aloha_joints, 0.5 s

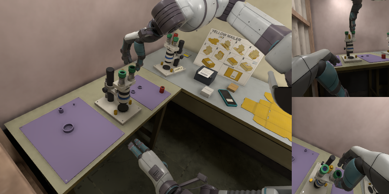R joints 132 54 -97 128 61 -94 97, 658 -200 280, 2 -1 -100, 91 -42 3, 43, tips 21 26 153, 34 89 154, 9 90 155. L joints 1 12 -12 141 28 -42 9, 458 18 31, 32 -60 -73, -89 9 -46, 119, tips 21 14 152, 30 -130 154, 6 -130 154. Torso joints 420. Base. Camera 402 366 636, 22 -72 -65, -91 -39 13
[0.013, 0.214, -0.203, 2.462, 0.495, -0.737, 0.166, 1.00, 0.021, 0.014, 0.152, 0.030, -0.130, 0.154, 0.006, -0.130, 0.154, 2.305, 0.949, -1.686, 2.233, 1.059, -1.638, 1.697, 0.36, 0.021, 0.026, 0.153, 0.034, 0.089, 0.154, 0.009, 0.090, 0.155, 0.420, 0.000, 0.000, 0.000]

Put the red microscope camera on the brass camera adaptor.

[0.012, 0.214, -0.203, 2.462, 0.495, -0.737, 0.165, 1.00, 0.021, 0.013, 0.152, 0.030, -0.130, 0.154, 0.006, -0.130, 0.154, 2.331, 0.948, -1.693, 2.231, 1.079, -1.636, 1.691, 0.36, 0.022, 0.027, 0.153, 0.033, 0.090, 0.154, 0.009, 0.089, 0.154, 0.420, 0.000, 0.000, 0.000]
